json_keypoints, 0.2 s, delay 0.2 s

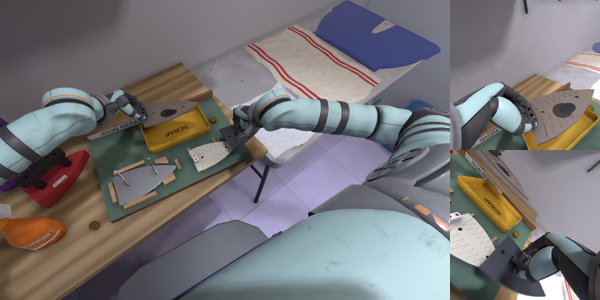R 395 -279 96, 0 0 -100, 100 -2 0, 8, tips 13 27 104, 18 48 106, 3 49 105. L 529 -40 166, -7 -53 -85, -99 13 1, 19, tips 12 -23 104, 17 -55 106, 3 -54 105. Base. Camera 88 -37 620, 43 -27 -86, -49 -87 3
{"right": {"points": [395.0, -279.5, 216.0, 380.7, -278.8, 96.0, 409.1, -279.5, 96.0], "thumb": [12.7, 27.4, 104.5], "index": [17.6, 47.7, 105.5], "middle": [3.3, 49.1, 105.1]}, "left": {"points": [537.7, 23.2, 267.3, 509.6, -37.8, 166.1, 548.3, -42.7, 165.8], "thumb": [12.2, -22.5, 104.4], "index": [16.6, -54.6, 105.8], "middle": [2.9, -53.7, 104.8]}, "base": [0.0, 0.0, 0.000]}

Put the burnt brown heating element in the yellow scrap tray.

{"right": {"points": [394.8, -278.8, 217.5, 384.7, -278.3, 97.5, 404.7, -278.8, 97.5], "thumb": [14.3, 40.6, 100.4], "index": [16.6, 35.7, 101.5], "middle": [3.6, 45.6, 102.8]}, "left": {"points": [546.1, 12.8, 199.4, 526.0, -49.5, 98.1, 549.9, -52.6, 98.1], "thumb": [14.7, -44.7, 96.4], "index": [17.1, -37.4, 99.7], "middle": [3.2, -46.1, 102.1]}}
